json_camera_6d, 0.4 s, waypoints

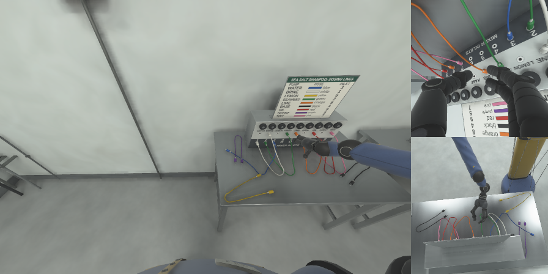R 666 40 931, 29 -7 96, -81 -55 21, 28, tips 0 -26 176, 15 25 178, -15 25 178. Base. Camera 1746, -1 -73 -68
{"arm": {"position": [0.666, 0.040, 0.931], "rotation": [-0.510, 0.834, 0.212, -0.811, -0.548, 0.206], "gripper": 0.028, "thumb": [0.000, -0.026, 0.176], "index": [0.015, 0.025, 0.178], "middle": [-0.015, 0.025, 0.178]}, "base": [0.000, 0.000, 0.000]}

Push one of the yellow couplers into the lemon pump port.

{"arm": {"position": [0.664, 0.040, 0.930], "rotation": [-0.510, 0.834, 0.213, -0.811, -0.548, 0.206], "gripper": 0.028, "thumb": [0.000, -0.026, 0.176], "index": [0.015, 0.024, 0.178], "middle": [-0.015, 0.025, 0.178]}, "base": [-0.026, 0.116, 0.001]}
